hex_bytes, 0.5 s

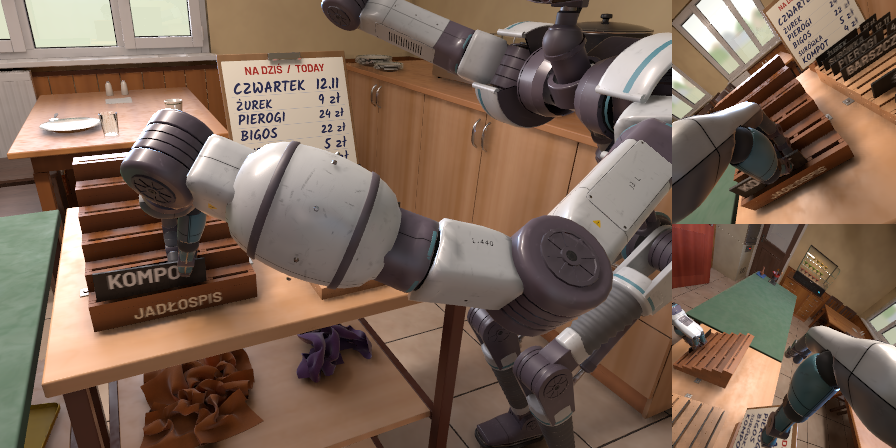R -157 -57 1051, 0 100 0, -95 0 -30, 119, tips 21 -14 152, 30 130 154, 6 130 155. L -228 369 658, -10 99 11, 40 14 -90, 0, tips 22 -49 153, 34 -68 154, 9 -69 154. Base. Camera 454, 0 42 91, 100 -1 0

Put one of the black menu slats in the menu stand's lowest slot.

8008008008008008000008008008008008008008008008007E38028377FD85C7F6FEC7E78988478117BA82380C7B8822800800800
